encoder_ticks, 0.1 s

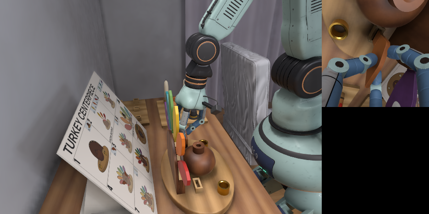R joints -3 -4 139 1 24 2, 311 19 101, 17 2 -98, 98 -1 17, 21, tips 0 -5 145, 22 13 148, -21 13 147. Torso joints 202. Base. Camera 427 559 481, -7 -88 -47, -99 11 -6
2017,2006,3635,2059,2319,2073,21,0,-5,145,22,13,148,-21,13,147,202,0,0,2048

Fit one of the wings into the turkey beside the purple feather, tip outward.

2017,2014,3639,2059,2306,2073,6,0,2,141,22,7,147,-20,6,146,202,0,0,2048
